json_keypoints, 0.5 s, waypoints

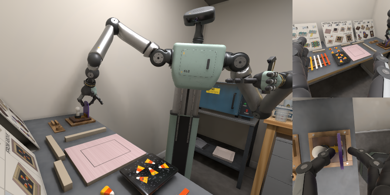R 197 -677 117, -30 -34 -89, -80 59 4, 24, tips 0 -21 145, 23 98 133, 0 21 147, -23 97 134. L 424 137 346, 47 -88 -7, -88 -47 -5, 126, tips 0 76 145, 23 -74 147, 0 -74 147, -23 -74 147. Base. Camera 1000 -162 338, -98 -14 -17, -16 98 8
{"right": {"points": [233.1, -635.9, 223.9, 215.2, -690.1, 116.0, 179.7, -663.8, 117.8], "thumb": [0.0, -21.4, 144.8], "index": [23.0, 97.7, 133.5], "middle": [0.0, 20.6, 146.6], "ring": [-23.0, 96.9, 133.7]}, "left": {"points": [367.8, 242.4, 354.6, 359.9, 102.7, 342.4, 488.8, 171.2, 349.6], "thumb": [0.0, 75.8, 144.9], "index": [23.0, -74.1, 146.5], "middle": [0.0, -74.1, 146.5], "ring": [-23.0, -74.1, 146.5]}, "base": [0.0, 0.0, 0.000]}

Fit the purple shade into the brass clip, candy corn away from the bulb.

{"right": {"points": [237.1, -631.4, 273.6, 220.9, -686.9, 165.6, 181.9, -658.0, 167.6], "thumb": [0.0, -25.3, 144.9], "index": [23.0, 102.0, 129.5], "middle": [0.0, 23.5, 146.6], "ring": [-23.0, 103.0, 129.0]}, "left": {"points": [367.8, 242.2, 354.4, 360.0, 102.5, 342.3, 488.8, 171.0, 349.6]}}
